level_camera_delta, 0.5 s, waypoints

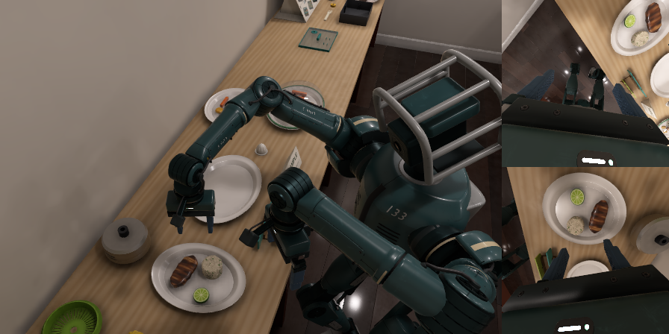R -140 845 659, 1 100 1, -100 1 -2, 66. L 68 723 483, 0 100 0, -33 0 94, 110. Base. Camera 1039, 0 69 72, 100 0 0

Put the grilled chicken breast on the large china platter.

R452638477500544501500 L500500500 B500500500
